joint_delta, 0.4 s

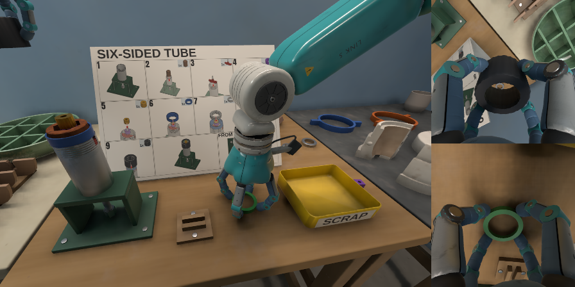R joints 81 40 -105 107 -103 57 129, 375 -146 12, -1 1 -100, -74 67 1, 47, tips 0 -30 123, 30 0 123, 0 30 123, -30 0 123. L joints 92 39 -68 55 -88 100 123, 593 220 292, 0 0 -100, 3 100 0, 51, tips 0 31 122, 32 0 122, 0 -33 122, -32 0 122. Torso joints 479. Base. Head -16 32. Camera 163 -25 294, 81 -23 -53, -28 -96 0

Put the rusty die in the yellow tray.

R536519525531539530499507t500497500i503500500m500503500r497500500 L500501500501500500500486t500466481i454499467m502547467r545499469 B500500500
